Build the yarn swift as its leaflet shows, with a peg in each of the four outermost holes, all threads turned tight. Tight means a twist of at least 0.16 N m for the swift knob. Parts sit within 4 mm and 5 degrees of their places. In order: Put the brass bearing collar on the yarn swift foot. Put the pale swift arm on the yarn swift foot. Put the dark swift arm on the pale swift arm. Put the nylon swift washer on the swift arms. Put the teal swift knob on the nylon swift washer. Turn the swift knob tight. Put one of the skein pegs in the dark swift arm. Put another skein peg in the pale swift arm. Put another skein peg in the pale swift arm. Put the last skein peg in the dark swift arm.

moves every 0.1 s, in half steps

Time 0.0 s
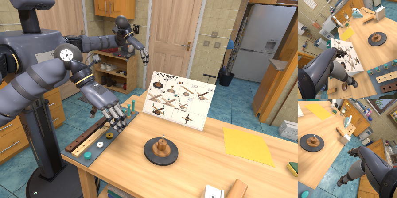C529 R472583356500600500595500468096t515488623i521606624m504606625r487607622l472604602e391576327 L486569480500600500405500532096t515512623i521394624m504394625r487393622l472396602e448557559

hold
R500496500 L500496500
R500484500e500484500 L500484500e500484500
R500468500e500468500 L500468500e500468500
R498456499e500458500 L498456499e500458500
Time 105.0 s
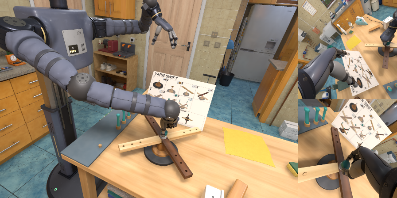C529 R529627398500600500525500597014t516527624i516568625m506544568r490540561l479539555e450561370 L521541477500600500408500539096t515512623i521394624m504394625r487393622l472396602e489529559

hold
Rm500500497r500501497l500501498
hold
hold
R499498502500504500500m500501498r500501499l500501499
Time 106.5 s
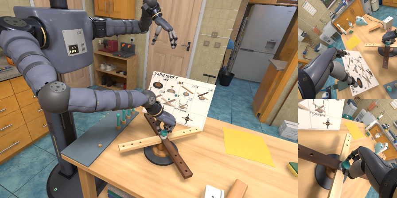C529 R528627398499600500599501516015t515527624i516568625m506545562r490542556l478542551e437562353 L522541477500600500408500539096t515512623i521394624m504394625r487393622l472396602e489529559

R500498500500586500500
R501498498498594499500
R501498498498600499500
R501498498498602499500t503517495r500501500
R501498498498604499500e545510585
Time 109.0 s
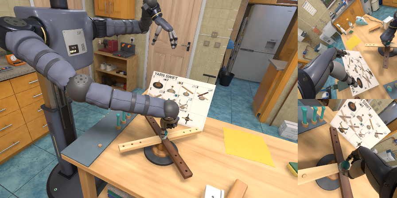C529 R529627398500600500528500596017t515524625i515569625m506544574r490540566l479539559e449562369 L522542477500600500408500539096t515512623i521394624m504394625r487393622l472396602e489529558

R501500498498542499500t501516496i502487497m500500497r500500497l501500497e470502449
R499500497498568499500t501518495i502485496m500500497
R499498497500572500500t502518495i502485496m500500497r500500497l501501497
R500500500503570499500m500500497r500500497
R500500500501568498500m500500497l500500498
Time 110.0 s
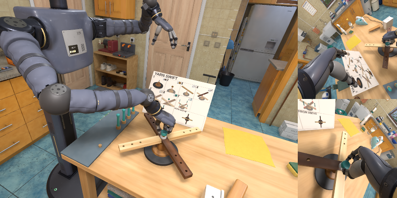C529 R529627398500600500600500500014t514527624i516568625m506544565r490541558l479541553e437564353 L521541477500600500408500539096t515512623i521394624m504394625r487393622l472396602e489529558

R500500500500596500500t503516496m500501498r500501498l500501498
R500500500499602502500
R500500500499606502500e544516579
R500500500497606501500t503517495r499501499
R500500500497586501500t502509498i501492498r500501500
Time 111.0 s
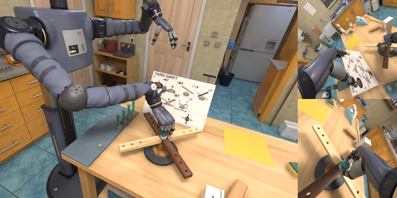C529 R529627398500600499584500445020t515523624i516572625m506545563r490541557l478541551e443570367 L521541477500600500408500539096t515512623i521394624m504394625r487393622l472396602e489529558

R498502499500396500500i500501500e461476425
R497500501502398501500t500498500m500499505r500499502l501498502
R499498502502406501500i499500500m500498507r500499506l500498505e483462455
R500500500502418501500i499501500m500498508
R501500498502428501500m500500506
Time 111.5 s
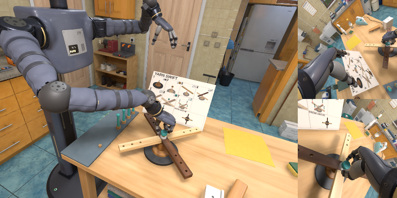C529 R528627398499600499596501528022t515520624i515573625m506542571r490540562l478539555e437562353 L521541477500600500408500539096t515512623i521394624m504394625r487393622l472396602e489529559

R501500496502432501500m500501504r500500502l500501503
R501498496501434498500r500500502
R503496499501436498500r500500502l501500502
R500500500500434500500t500506500i500496500m500500501r500500503l501499502
R502500501500426500500r500500502
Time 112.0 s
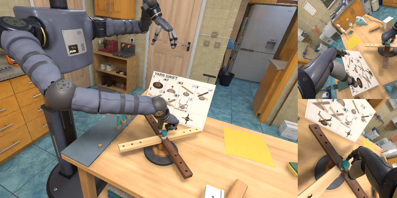C529 R529627398500600499562501579020t515523625i515572625m507543574r490540566l479539559e440562356 L521541477500600500408500539096t515512623i521394624m504394625r487393622l472396602e489529559

R500502500500420500500i500496500
R499500502502434501500t500503500i500495500
R499498502500462500500t501504499i501495499
R500498500498484499500t501511497i501490498m500500497r500500497l500500498
Rt501518495i502486496
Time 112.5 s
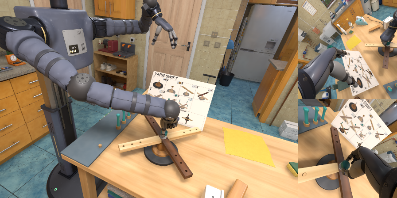C529 R529627398500600500526500597015t516526624i515568625m507543573r490540565l479539558e449561370 L522541477500600500408500539096t515512623i521394624m504394625r487393622l472396602e489529559

R500500500500498500500i502486496m500500497r500500497l501500497
Rt500518495i502484496m500500497r500500497
Rm500500497r500500497l501501498
Rm500500497r500500497l500500498
Rm500500497r500500497l500500498
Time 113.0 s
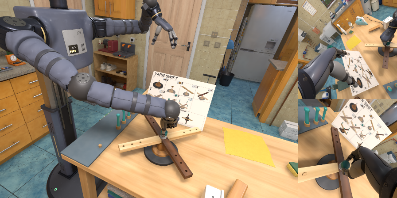C529 R529627398500600500525500597014t516526624i515568625m507543568r490540560l479540555e450561371 L521541477500600500408500539096t515512623i521394624m504394625r487393622l472396602e489529559

R500498500500502500500
R500498500500504500500t500517495m500500497r500501497l500501498
R500500500500514500500
R501500498498542499500i503486496m500500497l500501498e465506443
R501500498498570499500
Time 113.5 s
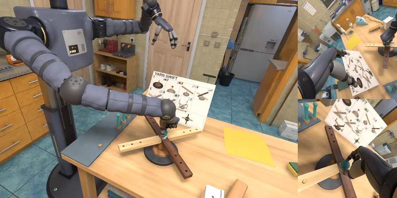C529 R529627398500600499546501589014t515527624i516568625m507544564r490541557l479541552e446562365 L521542477500600500408500539096t515512623i521394624m504394625r487393622l472396602e489529559

R499500497501578498500i502486496m500501498r499501499l500501499
R498500499503574499500
R500500500502570501500
R500500500502568501500i501484496m500501500r500502499e480506483
R500500500500568500500
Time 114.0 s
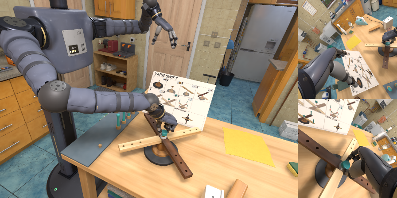C529 R528627398500600500591500541015t514527624i515568625m507545563r490542556l478541551e438561352 L522541477500600500408500539096t515512623i521394624m504394625r487393622l472396602e489529559

R500500500500570500500
R500500500500578500500
R501500498500590500500
R501500498500598500500
R501500498500602500500
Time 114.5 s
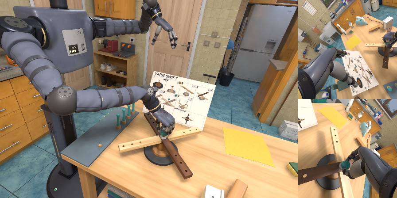C529 R529627398500600501593500463015t514527624i515568625m507545563r490543556l478541551e439568358 L521541477500600500408500539096t515512623i521394624m504394625r487393622l472396602e489529559

R501498498498604499500e541518576
R501500498497604501500t503516496i503485496
R500500500499582502500t501508498i501493498
R498500499499546502500t500501500i500501500
R498500499500496500500t500499500i499502500
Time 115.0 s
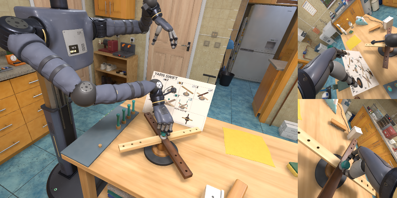C529 R529627398500600500549500413017t514526624i515569625m507545563r490543556l478541551e448571377 L522541477500600500408500539096t515512623i521394624m504394625r487393622l472396602e489529558

R499500497500442500500t500497500i499503500e476494442
R499500497500406500500t500497500i500503500
R499500497500396500500t500497500i500503500
R498500499500396500500e461476425
R499498502500396500500t500498500m500499503r500498502l500499502
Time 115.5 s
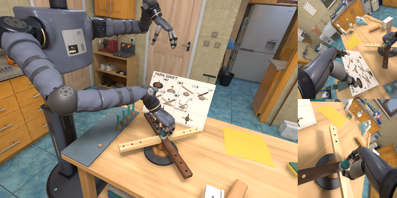C529 R529627398499600499598500480022t514522624i514573625m507545563r490543556l478541551e439568359 L521541477500600500408500539096t515512623i521394624m504394625r487393622l472396602e489529559

R499498504502404501500t501498500m500498507r500499504l501497503e483460453
R499500502503418499500m500498507r500497505l501498505
R501498498503428499500i501500500m500499507r500499506l500499503
R501498498503432499500m499500505r500500504l500500502
R501498498503432499500r500501504l500500502
